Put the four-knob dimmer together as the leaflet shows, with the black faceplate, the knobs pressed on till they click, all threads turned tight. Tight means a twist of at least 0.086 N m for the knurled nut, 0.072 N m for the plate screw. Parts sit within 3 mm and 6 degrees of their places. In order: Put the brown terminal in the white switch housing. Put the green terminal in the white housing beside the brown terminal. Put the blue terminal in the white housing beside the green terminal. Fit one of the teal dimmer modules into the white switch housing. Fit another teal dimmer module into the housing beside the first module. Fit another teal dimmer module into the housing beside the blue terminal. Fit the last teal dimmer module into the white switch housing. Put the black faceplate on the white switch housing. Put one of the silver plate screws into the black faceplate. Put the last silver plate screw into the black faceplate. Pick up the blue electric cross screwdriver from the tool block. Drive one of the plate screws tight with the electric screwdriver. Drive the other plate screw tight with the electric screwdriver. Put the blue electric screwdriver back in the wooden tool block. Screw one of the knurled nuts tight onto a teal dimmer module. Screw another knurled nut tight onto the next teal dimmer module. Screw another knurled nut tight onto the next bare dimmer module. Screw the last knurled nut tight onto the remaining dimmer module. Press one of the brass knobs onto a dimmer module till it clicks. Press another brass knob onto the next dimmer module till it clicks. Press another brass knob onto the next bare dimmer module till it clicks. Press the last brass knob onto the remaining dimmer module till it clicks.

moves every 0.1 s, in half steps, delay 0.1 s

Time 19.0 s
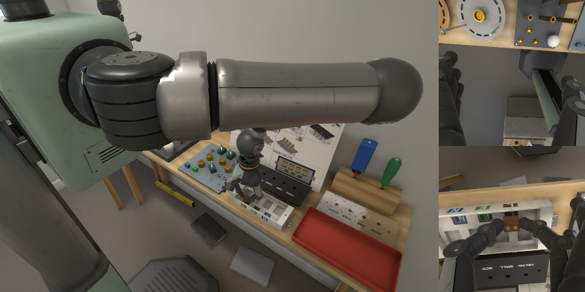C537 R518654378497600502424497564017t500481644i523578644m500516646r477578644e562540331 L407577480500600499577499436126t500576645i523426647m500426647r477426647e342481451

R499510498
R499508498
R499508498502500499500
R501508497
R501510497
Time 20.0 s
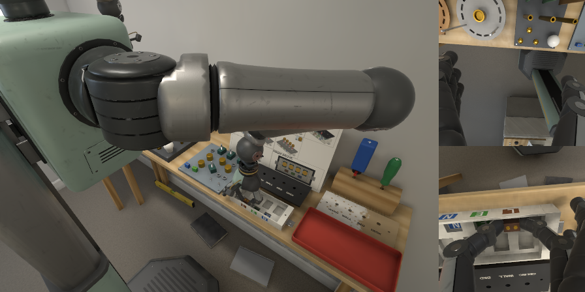C537 R518659378497600502423497564017t500481644i523578644m500516646r477578644e562543332 L407577480500600499577499436126t500576645i523426647m500426647r477426647e342481451

hold
hold
hold
hold
hold
Rt500505499m500492497
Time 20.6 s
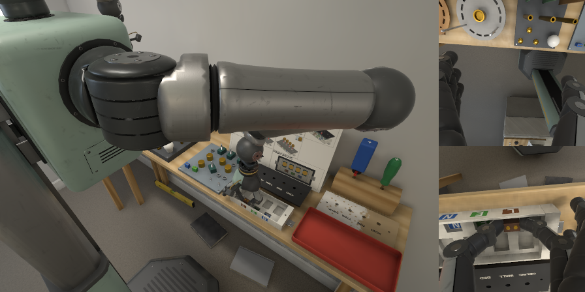C537 R518659378497600502423496564017t500481644i523578644m500516646r477578644e562543332 L407577480500600499577499436126t500576645i523426647m500426647r477426647e342481451

Rt500501500m500498500
Rt500499500m500501500
R501498497
Rt500499500m500501500
R499498498t500499500
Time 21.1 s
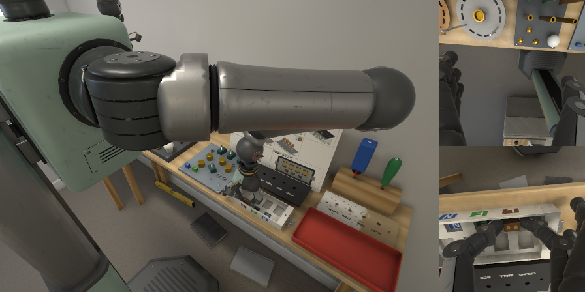C537 R518659378497600502423496564020t500480644i523578644m500518647r477578644e562543332 L407577480500600499577499436126t500576645i523426647m500426647r477426647e342481451

Rt500497500i500503499m500503500r500503499
R497496499t500498500
R495478503i500507497r500507497
R486464509502498499500i500512493r500512493
R462470531503496496500i500514492r500514492
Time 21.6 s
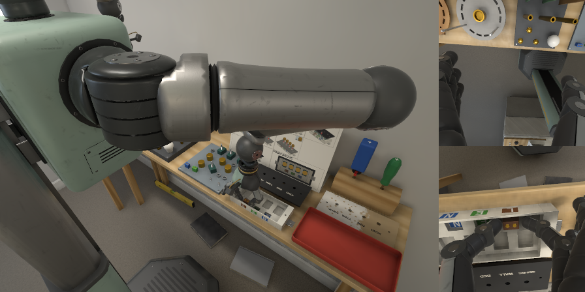C537 R517658378497600502423496564025t500478645i523581644m500520647r477581644e562542332 L407577480500600499577499436126t500576645i523426647m500426647r477426647e342481451

R435484555506494495500t500499500i500513491r500513491
R420492566506492495500i500510493r500510493e468510610
R415494568506492495500i500508494r500508494
R415494568506494495500i500506495r500506495
R418494565506494495500
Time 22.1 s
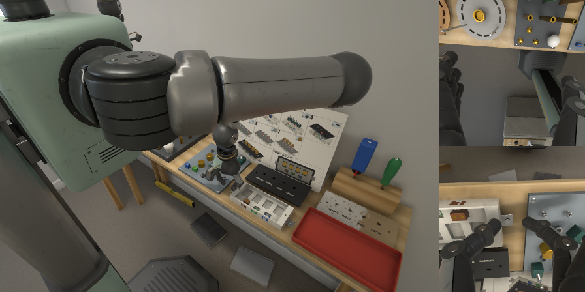C537 R500652394501600508420496559027t500477645i523599632m500521647r477599632e555543354 L407577480500600499577499436126t500576645i523426647m500426647r477426647e342481451

R419494567508492494500e436510599
R420494566508492494500i500503497r500503497e430504592
R422494565508492494500
R426496563508494494500i500504496r500504496
R439496553507494497500i500504496r500504496
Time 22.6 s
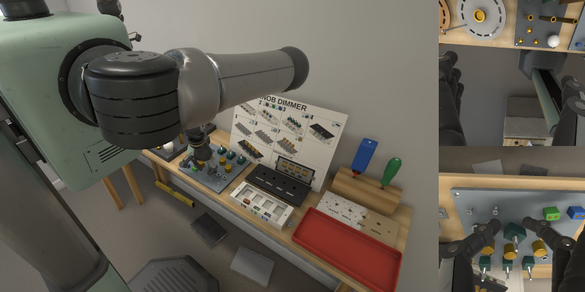C537 R477651413505599514416497554027t500477645i523600632m500521647r477600632e537546380 L407577480500600499577499436126t500576645i523426647m500426647r477426647e342481451

R459496535505496497500
R479496516
R495498503
hold
hold
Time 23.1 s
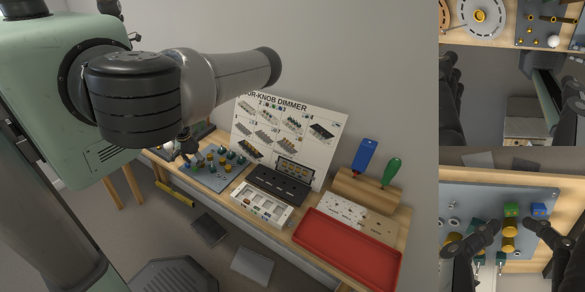C537 R467650422507598518414496551027t500477645i523599632m500521647r477599632e527548389 L407577480500600499577499436126t500576645i523426647m500426647r477426647e342481451

R498514496
R498528496500498500500
R498532496
R501526497e497512499
R500514496e500504500
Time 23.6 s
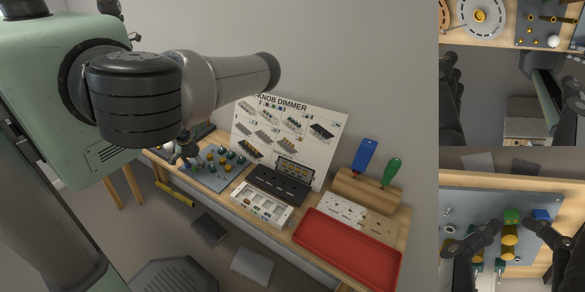C537 R467655421507598518414497551027t500477645i523599632m500521647r477599632e526551388 L407577480500600499577499436126t500576645i523426647m500426647r477426647e342481451

Re502500499
R501500497
hold
Rt500501501i500503497m500498500r500503497
Rt500504501m500494500
Rt500504500
Rt500506500m500494500
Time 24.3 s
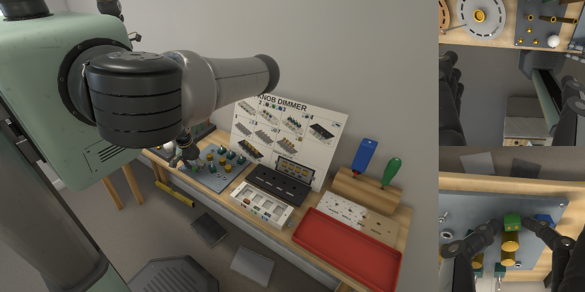C537 R467658421506598518414496551024t500478645i523599632m500519647r477599632e526552388 L407577480500600499577499436126t500576645i523426647m500426647r477426647e342481451

Rt500503500m500499500
Rt500504499i500503497m500494498r500503497
Rt500506497i500501499m500489495r500501499
Rt500509496i500497502m500485494r500497502
R501494497i500495504r500495504
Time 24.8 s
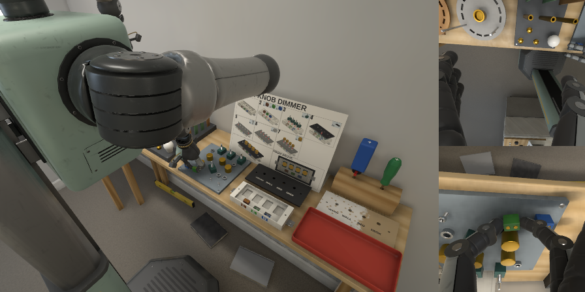C537 R467657421506598518414496551019t500480646i523598633m500517647r477598633e526552388 L407577480500600499577499436126t500576645i523426647m500426647r477426647e342481451

R502476495t500509497i500495504r500495504
R508460489501502502500i500497502r500497502
R534464464501504502500i500498501r500498501
R564480439500506500500
R578492426500506500500i500497502r500497502e571480438
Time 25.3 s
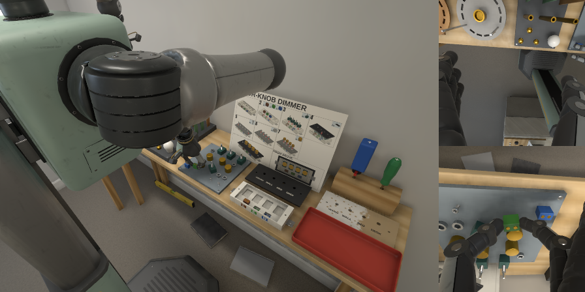C537 R470651418506598518414496552017t500481645i523590639m500516646r477590639e531548386 L407577480500600499577499436126t500576645i523426647m500426647r477426647e342481451

R580496425500506500500i500495503r500495503
R579496428500506500500
R579498428500506500500
R581500427500506500500i500497501r500497501
R584500430499506498500e557484390
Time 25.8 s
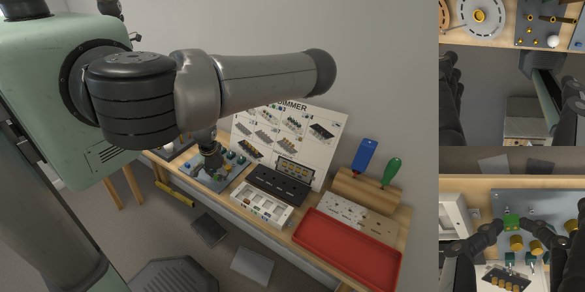C537 R493650399507598518418496557017t500481645i523585642m500516646r477585642e550544364 L407577480500600499577499436126t500576645i523426647m500426647r477426647e342481451

R584500430499506498500i500497501r500497501e548478385
R583500428500508500500i500496502r500496502e540492360
R579502428500508500500i500495502r500495502e530504347
R573504430500506500500e511502358
R555512448e500506392
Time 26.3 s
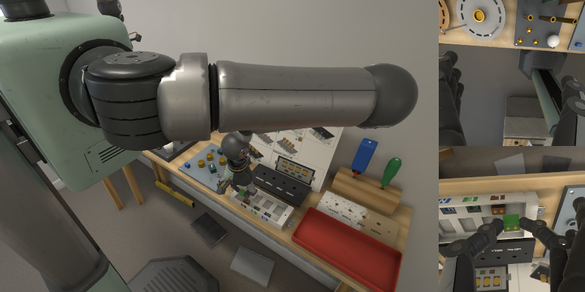C537 R516651379509598517421497562017t500481645i523580644m500516646r477580644e562542327 L407577480500600499577499436126t500576645i523426647m500426647r477426647e342482451

R537516465500502500500e495514423
R519512484
hold
hold
R499498498
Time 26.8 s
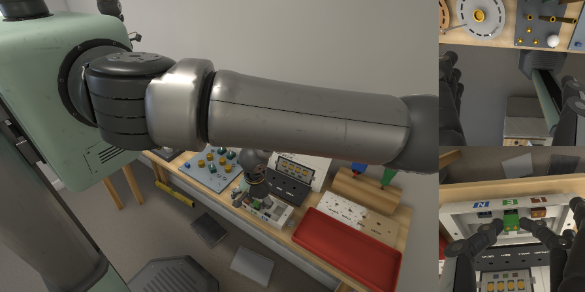C537 R526654371509598516423497563017t500481645i523577645m500516646r477577645e562544310 L407577480500600499577499436126t500576645i523426647m500426647r477426647e342481451

hold
R501502497503502501500
R501508497506502504500
R501510497
R501510497504500503500
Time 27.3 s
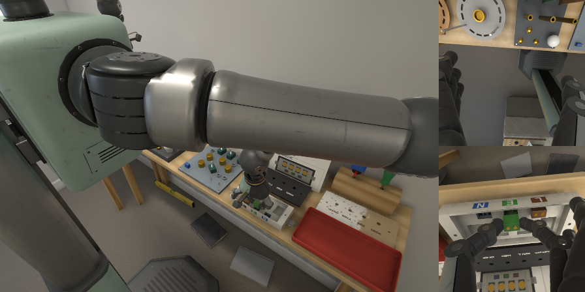C537 R526655371508598518423495564017t500481645i523577645m500516646r477577645e561544307 L407577480500600499577499436126t500576645i523426647m500426647r477426647e342481451

R499510498
R497510499
R498510501
R500510500
R499510498
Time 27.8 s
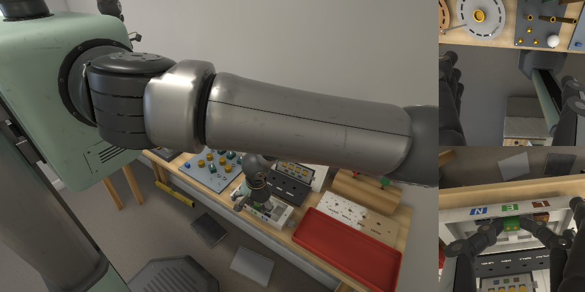C537 R526657371507598520423493564017t500481645i523577645m500516646r477577645e561545306 L407577480500600499577499436126t500576645i523426647m500426647r477426647e342481451

R498508496
R499498498
hold
hold
hold
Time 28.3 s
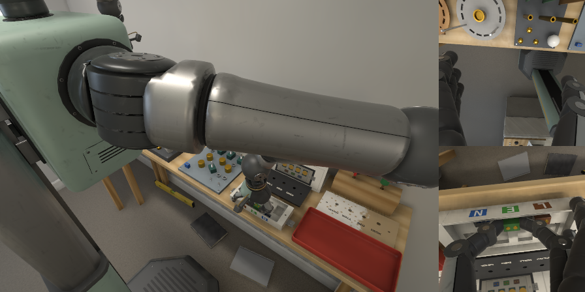C537 R526659371507598519423493564017t500481645i523577645m500516646r477577645e561546306 L407577480500600499577499436126t500576645i523426647m500426647r477426647e342481451

hold
hold
Rt500507498m500489496
R499498498t500503499m500496498
Rt500499500m500501500
hold
